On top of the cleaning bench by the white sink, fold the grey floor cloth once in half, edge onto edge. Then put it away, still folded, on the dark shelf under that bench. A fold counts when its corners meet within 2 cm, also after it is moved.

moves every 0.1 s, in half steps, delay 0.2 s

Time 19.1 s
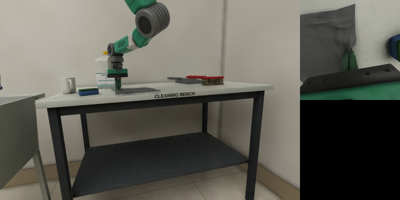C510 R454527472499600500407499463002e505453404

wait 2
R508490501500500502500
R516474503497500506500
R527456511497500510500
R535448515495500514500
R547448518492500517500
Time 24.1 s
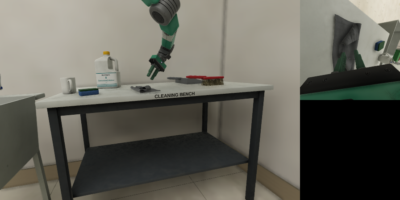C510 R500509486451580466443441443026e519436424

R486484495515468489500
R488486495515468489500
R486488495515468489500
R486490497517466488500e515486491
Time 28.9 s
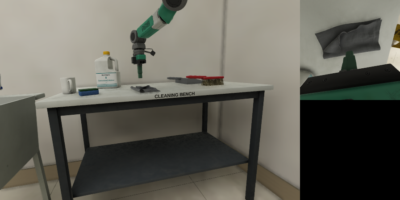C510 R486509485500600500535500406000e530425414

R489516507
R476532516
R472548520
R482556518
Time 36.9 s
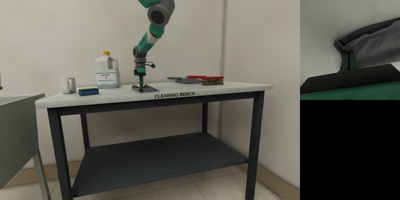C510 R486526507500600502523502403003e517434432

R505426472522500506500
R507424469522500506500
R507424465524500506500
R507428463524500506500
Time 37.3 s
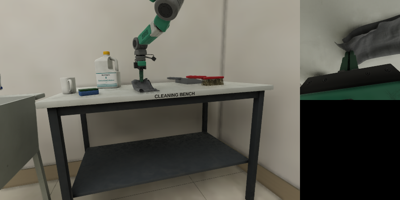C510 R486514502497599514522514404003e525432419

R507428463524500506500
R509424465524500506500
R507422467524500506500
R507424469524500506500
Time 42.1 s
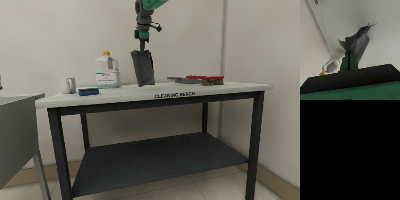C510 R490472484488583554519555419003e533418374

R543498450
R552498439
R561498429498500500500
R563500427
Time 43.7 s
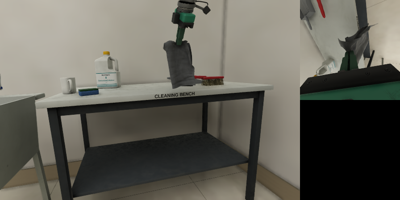C510 R536471431489586551519552417003e517380331

R545498448498500500500
R531500465
R518500482
hold
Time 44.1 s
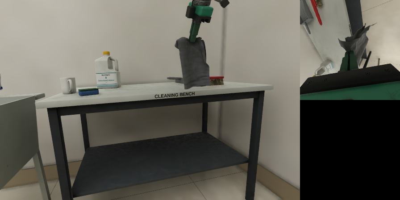C510 R547470419488586549519551416003e510382325

hold
hold
hold
hold
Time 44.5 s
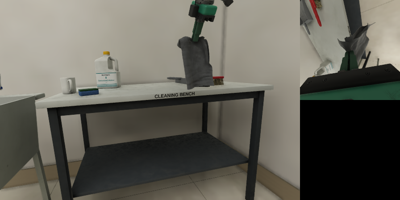C510 R548470417488586549519550416003e510382325

R500502500
R500508500
R500516500e502508500
R500522500
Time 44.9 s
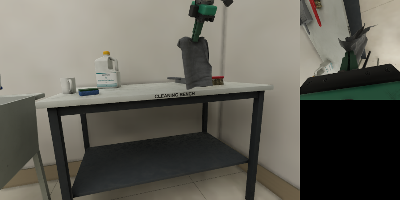C510 R548471417489586549519550416003e510382325

R500528500e500528500
R500534502e498538498
R498544502e498546498
R500548500e498548498
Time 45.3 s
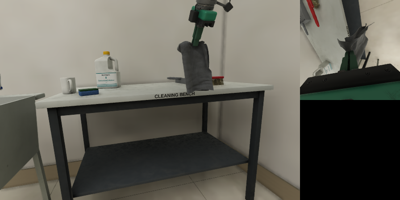C510 R548476417488586549519550416003e510385325

R500552500e498550498
R500552500e500550500
R500548500e498546498
R500542500e498542498
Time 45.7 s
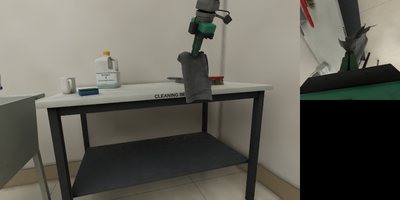C510 R548487417489586549519550416003e510396325

R500544500e498544498
R500544500e498546498
R500548500e500548500
R500548500e500548500
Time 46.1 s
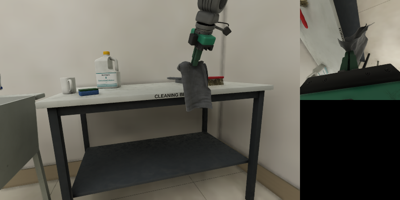C510 R548496417489586549519550416003e510405325

R500544500e500544500
R500540500e498542498
R502544500e498544498
R500544500e500544500
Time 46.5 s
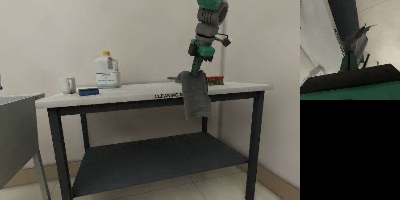C510 R548506417488586549519550416003e510415325

R500542500e500542500
R500540500e498540498
R500540500e498542498
R500544500e498544498
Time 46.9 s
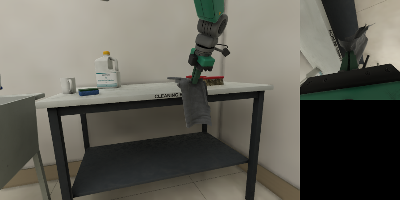C510 R548515417489586549519550416003e510424325

R500548500e500548500
R500548500e500548500
R500544500e500544500
R500540500e498542498
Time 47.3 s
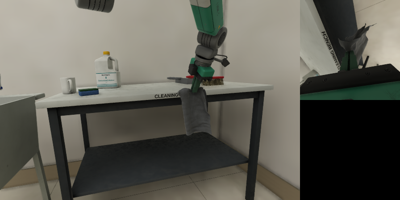C510 R548524417489586549519550416003e510434325

R500546500e498544498
R500544500e500544500
R500542500e500542500
R500540500e500540500
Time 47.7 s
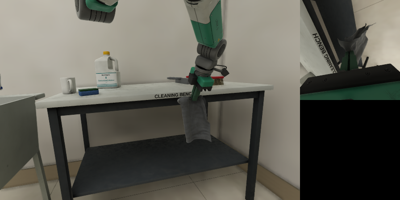C510 R548535417489586549519550416003e510445325

R500538500e498540498
R500542500e498544498
R500544500e500546498
R500548500e500548500
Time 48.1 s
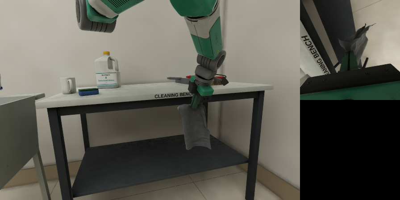C510 R548542417489586549519550416003e510451325

R500548500e500548500
R500548500e498546498
R500544500e500544500
R500544500e500544500
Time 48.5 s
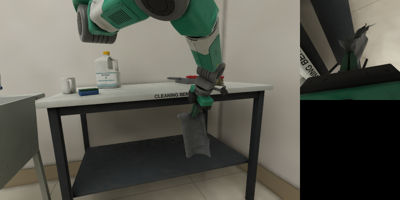C510 R548553417489586549519550416003e510464325

R500538502e498542498
R500534500e498538498
R500526500e498528498
R500518500e498518498
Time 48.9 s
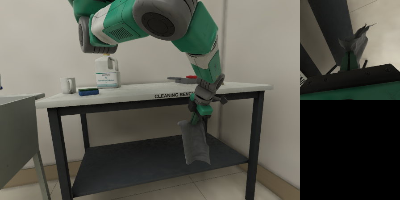C510 R548560417489586549519550416003e510470325

R500512502e500514500
R500506500
hold
hold
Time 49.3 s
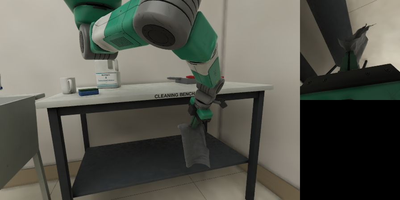C510 R548564417489586549519550416003e510475325

hold
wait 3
R492520499
R484542497
R472568495
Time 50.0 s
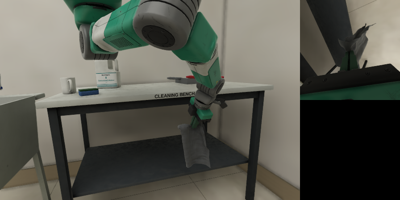C510 R548564417489586549519550416003e510475325

R464588495e494544499
R458598498e496550504
R454602502502498500500e495560508
R449602511504494500500e495568512
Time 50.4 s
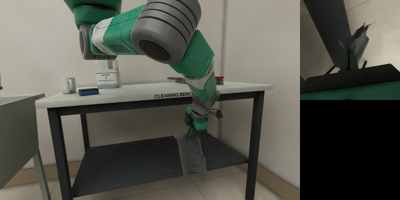C510 R543577417488586549519551416003e509482325

R446598519504490500500
R441594531506488501500
R438590538506486503500
R436584544508486503500
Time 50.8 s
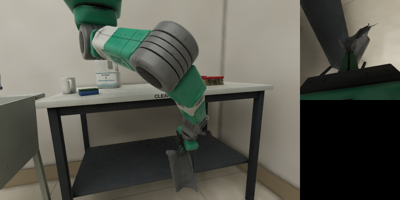C510 R533598419486585551522553418003e508496327

R435580552508482503500
R432576558510482503500
R432572560510482503500
R432566564510484503500
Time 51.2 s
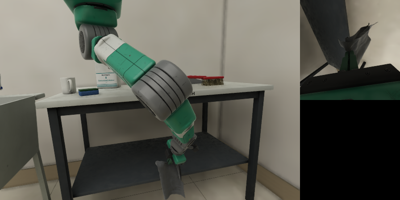C510 R519616428479582553529558424003e507512335

R433562568508484503500
R439554575506488503500
R445544577506494501500
R448536580504498500500
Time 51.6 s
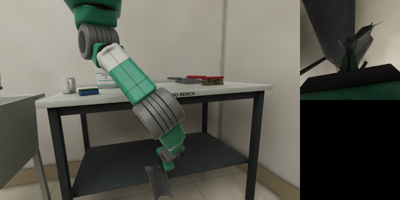C510 R505630441470577556537563432003e505528346

R448530582502498500500
R450526586
R450526586
R452526580
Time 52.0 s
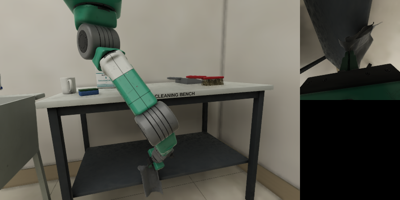C510 R494638458467575557538566435003e504538359

R455524576498500500500
R457524574496500498500e468538563
R459524575494500495500e458538562
R457524572492500495500e454536566
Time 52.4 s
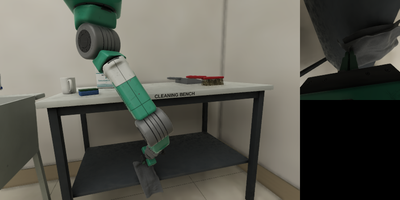C510 R484644475467576556539565435003e502546374

R460524569491502493500e452532566
R466524563489502491500e450530564
R469522555487500491500e448526563
R471522550483500488500
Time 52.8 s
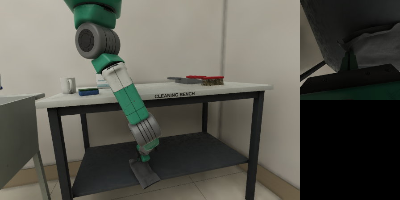C510 R475649490469580552541561432003e493554388

R476524546481500488500
R476528540483500488500
R479532532485500491500
R483530527487500491500
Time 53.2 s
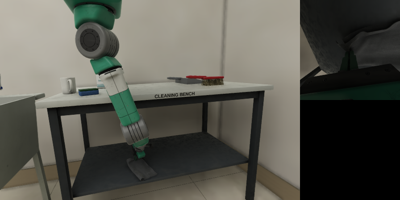C510 R469654501475587542544549425003e482558402

R490526525489500491500
R492514517
hold
hold
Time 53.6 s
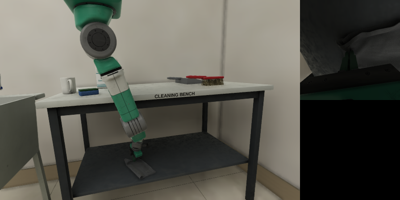C510 R465660507481592533547538421003e481556416

hold
R500500502500500500500
hold
R500500500
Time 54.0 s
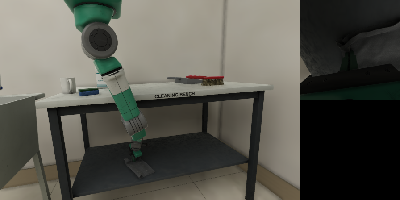C510 R465661507481593533547538420003e481556418

hold
R500502500
hold
R500504500
R500504500
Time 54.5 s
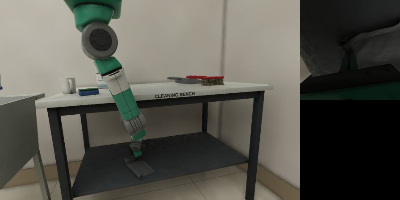C510 R464661508481593533547538420003e481556418

R500500500
hold
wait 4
R500498500500500500509
R500498500500500500518
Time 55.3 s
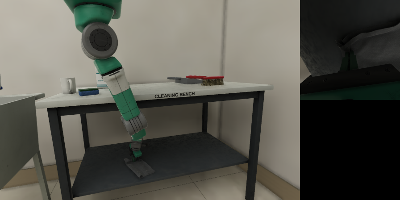C510 R464661508481593533547538420003e481556419

R500500498
R500500496498500500508
hold
R500502496500500500500
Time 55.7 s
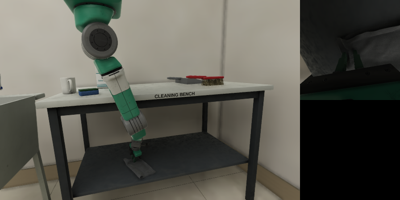C510 R465660508481593533547538420021e481556418

hold
hold
hold
R500482496
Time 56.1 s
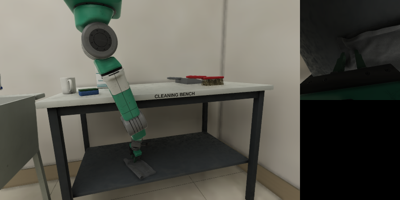C510 R465660508481593533547538420029e481556418

R503462490500500500507
R510440483
R514428475500500500514
R521422466e505506428
